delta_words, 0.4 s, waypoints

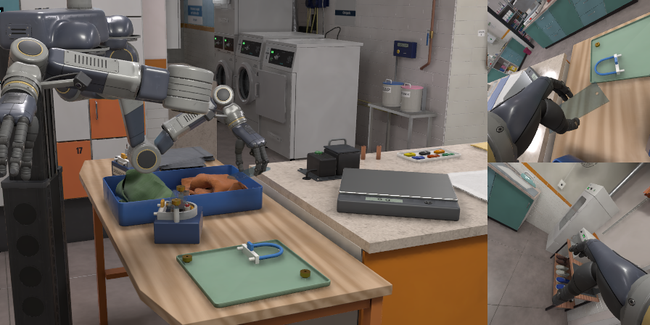R -362 274 970, 0 94 -34, 13 -34 -93, 96, tips 15 -12 123, 21 106 124, 4 106 125, -13 107 122, -28 104 102. L 21 508 1832, 0 100 -1, -81 1 59, 46, tips 15 -15 124, 24 -76 125, 7 -77 125, -10 -43 56, -22 -42 51. Base. Camera 699, 0 26 97, 100 -1 0

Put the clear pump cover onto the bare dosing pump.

R right 0 L left 61 up 2 away 140 ccw 19 close 14t501491499i499504499m500505499r499500501l501501501 B500500500
